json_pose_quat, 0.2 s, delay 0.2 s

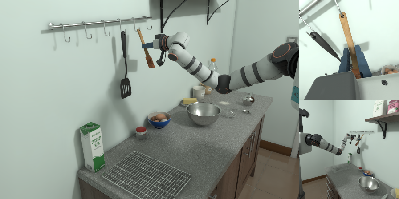R 550 -544 539, 65 -74 -17, -76 -63 -16, 17. Camera 680 589 721, -12 -92 -38, -99 14 -3
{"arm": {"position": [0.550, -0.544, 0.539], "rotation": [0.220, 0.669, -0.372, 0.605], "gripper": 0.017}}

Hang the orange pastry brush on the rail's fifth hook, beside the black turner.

{"arm": {"position": [0.564, -0.560, 0.525], "rotation": [0.247, 0.594, -0.330, 0.690], "gripper": 0.000}}
